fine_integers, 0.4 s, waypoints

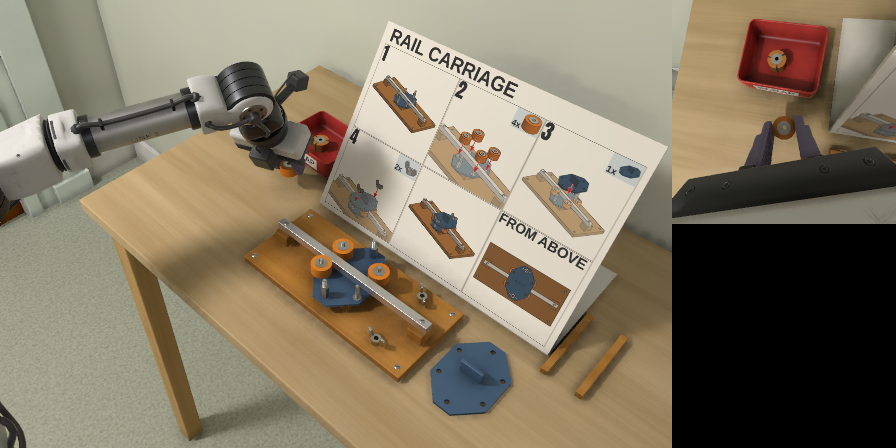R 823 275 49, 41 19 -89, 42 -91 0, 29. Base. Camera 334 -392 748, 47 52 -71, 75 -66 0
82341,27471,4861,-28920,-6429,-6992,2880,0,0,0

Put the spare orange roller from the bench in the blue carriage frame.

77388,23691,9608,-29154,-5740,-7074,142,1,7,3
